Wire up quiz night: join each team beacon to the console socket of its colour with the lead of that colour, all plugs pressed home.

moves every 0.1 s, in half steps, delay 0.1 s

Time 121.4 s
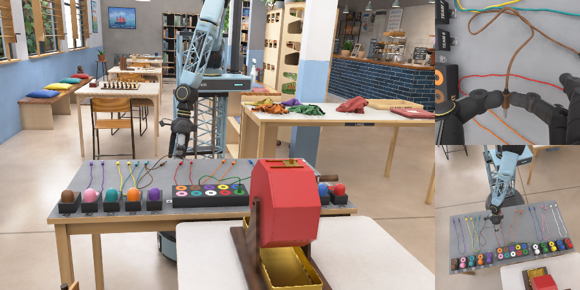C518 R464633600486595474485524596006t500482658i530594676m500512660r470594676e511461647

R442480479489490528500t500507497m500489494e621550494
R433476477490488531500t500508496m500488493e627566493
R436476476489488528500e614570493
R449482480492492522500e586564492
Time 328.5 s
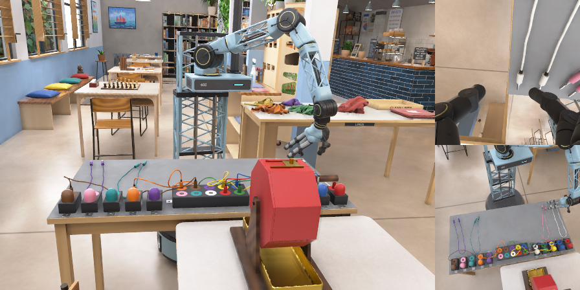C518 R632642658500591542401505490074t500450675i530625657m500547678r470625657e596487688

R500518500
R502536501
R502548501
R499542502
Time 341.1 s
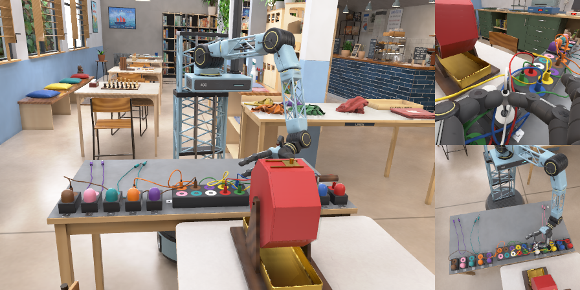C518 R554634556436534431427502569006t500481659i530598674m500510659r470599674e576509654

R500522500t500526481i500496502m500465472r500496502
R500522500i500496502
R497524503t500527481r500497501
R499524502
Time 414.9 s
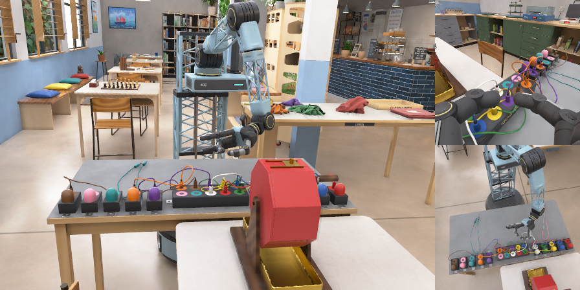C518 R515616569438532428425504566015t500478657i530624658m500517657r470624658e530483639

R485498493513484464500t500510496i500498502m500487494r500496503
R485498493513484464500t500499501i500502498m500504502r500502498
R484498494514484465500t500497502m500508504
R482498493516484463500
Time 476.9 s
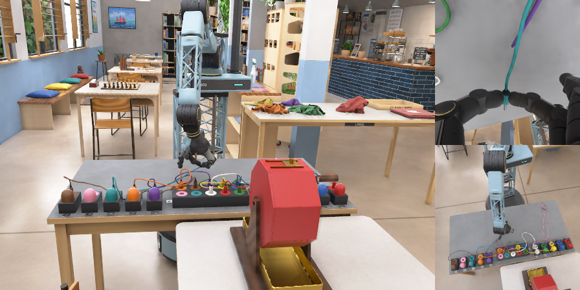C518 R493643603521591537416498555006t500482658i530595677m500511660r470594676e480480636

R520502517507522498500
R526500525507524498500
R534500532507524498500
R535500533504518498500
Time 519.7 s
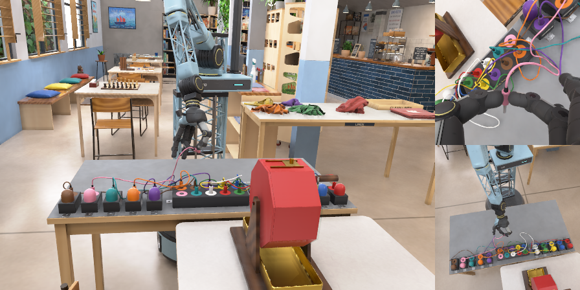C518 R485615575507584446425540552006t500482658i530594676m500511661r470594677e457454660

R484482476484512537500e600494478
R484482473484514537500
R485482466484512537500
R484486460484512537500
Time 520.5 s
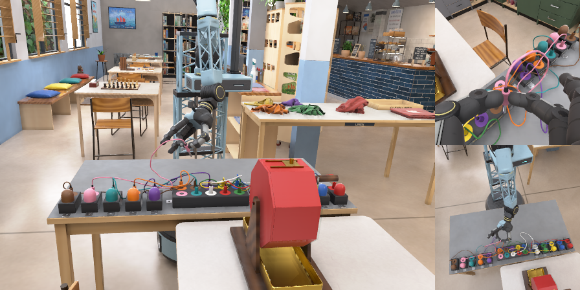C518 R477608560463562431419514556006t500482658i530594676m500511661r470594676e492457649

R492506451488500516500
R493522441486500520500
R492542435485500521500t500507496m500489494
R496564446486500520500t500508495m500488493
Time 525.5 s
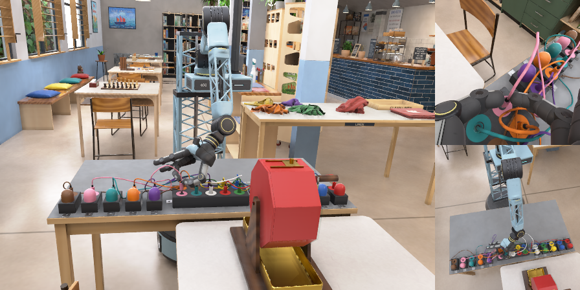C518 R474634537444564447423484562007t500483658i530622660m500513660r470625657e503490631

R499504502t500501499m500496498r500500501
R500512500t500510494i500500499m500483490r500495505
R500520500t500519487i500497503m500472480r500493506
R500526500t500524482i500494505m500467473r500491507
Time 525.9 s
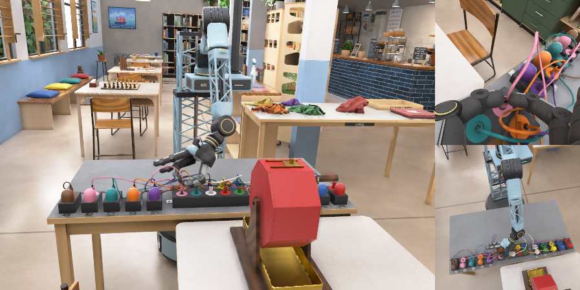C518 R474636537444563446423484562000t500485658i530619662m500508657r470621660e503492630

R502530504t500523483i500493505m500469476r500492506
R503538505t500522485i500493505m500469478r500492506
R505546507i500494504m500470479r500492505
R505538507i500493505r500492505
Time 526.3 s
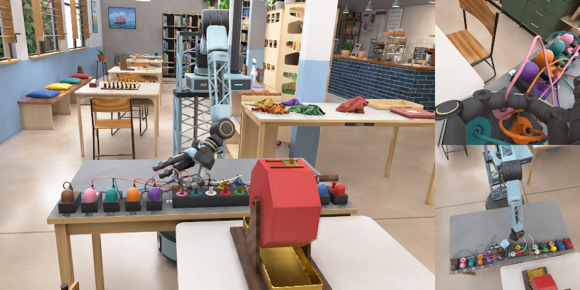C518 R473639536444563446423485562000t500488655i530611668m500508655r470611668e502495629

Rt500520487i500493505m500469479r500492505
Ri500495503r500492505
Ri500501499r500492504
hold
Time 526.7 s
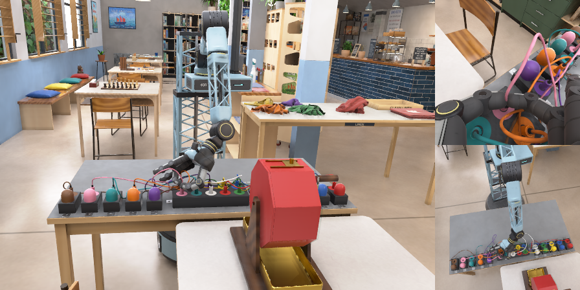C518 R473639536444563446423485562000t500488656i530603673m500508655r470602673e502495629

Rr500496502
Rr500496502
R506520508502498501500t500518489i500504498m500471482r500498501
R506508508t500505503i500513491m500488500r500509495
R506498508t500482515i500518486m500515514r500519489
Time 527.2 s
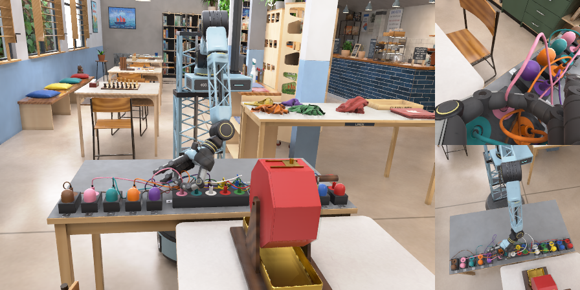C518 R473639536445563446423485562000t500488656i530605672m500508656r470596676e502495629

R506496505t500467517i500513490m500537520r500521487
R505488504t500465512i500510492m500541516r500517488
R512470513t500477505i500507494m500527507r500512490
R525448527t500491501m500509501r500507494
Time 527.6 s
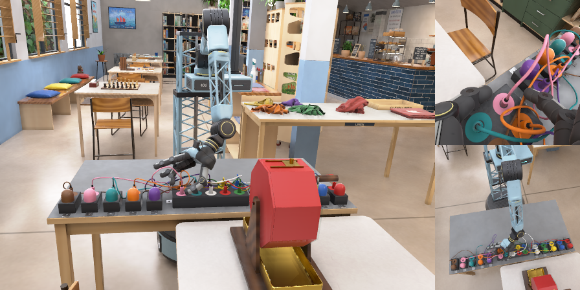C518 R475636538445564446422485561068t500454675i530624658m500546677r470621660e503491631

R540434540m500500499
R549428550t500501499i500503497
R554426557m500499500
R550424564
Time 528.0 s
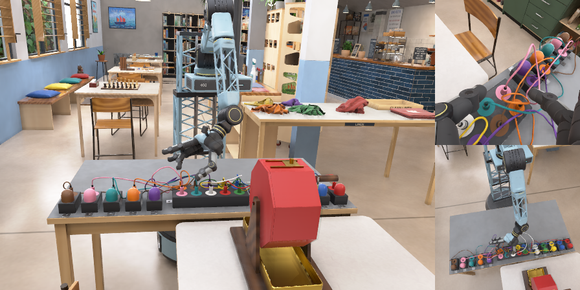C518 R483624546445563446422485561070t500453674i530622659m500546676r470625657e506480635

R544424569
R537422574
R529422577
R522422579
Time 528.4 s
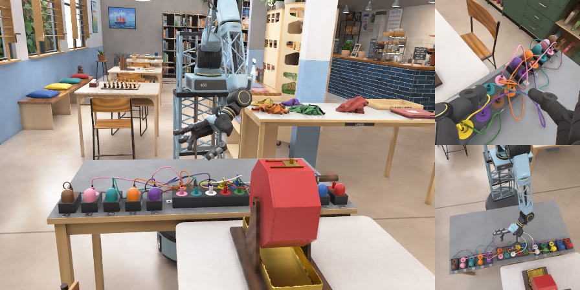C518 R493606562445563445422485561070t500453674i530623659m500546677r470625657e511460648

R517424581
R516430574
R513444559
R509464539
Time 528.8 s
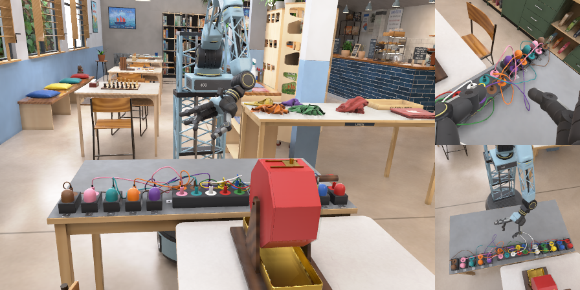C518 R496592576445563445422485561070t500453674i530623659m500546677r470625657e512445661

R503484518
hold
hold
hold
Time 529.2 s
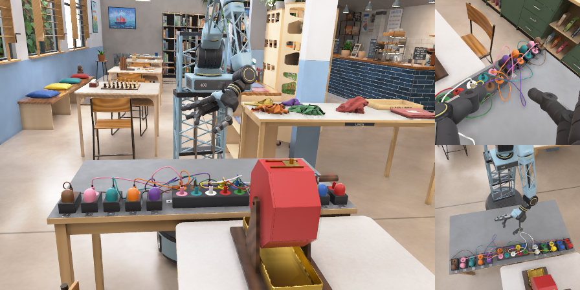C518 R497590579445563446422485561070t500453674i530623659m500546677r470625657e512443663

hold
hold
hold
hold
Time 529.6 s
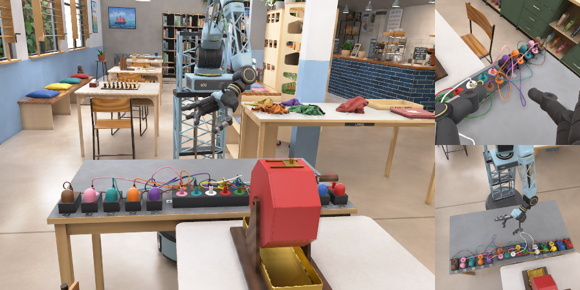C518 R497590579445563446422484561070t500453674i530623659m500546677r470625657e512443663

hold
hold
hold
hold
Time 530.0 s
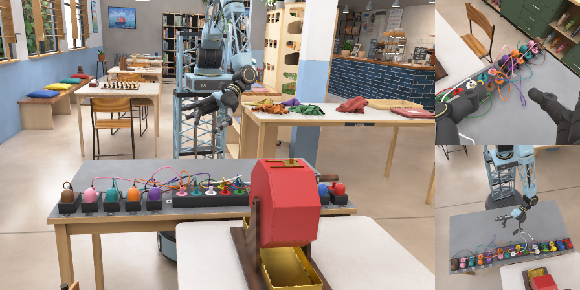C518 R497590579445563446423484561070t500453674i530623659m500546677r470625657e512443663

done
